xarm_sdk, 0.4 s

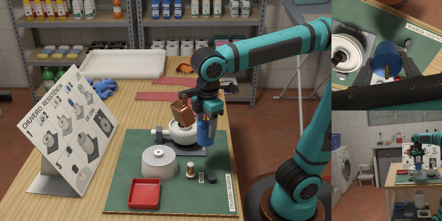R 450 119 163, 0 0 -100, -49 87 0, 55. Camera 564 1036 805, 1 -85 -53, -100 1 -3
arm.set_servo_cartesian([450.2, 118.8, 162.8, 179.9, -0.1, -150.5])
arm.set_gripper_position(427)

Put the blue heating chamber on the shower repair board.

arm.set_servo_cartesian([448.3, 121.9, 71.1, 179.9, 0.0, -183.6])
arm.set_gripper_position(351)
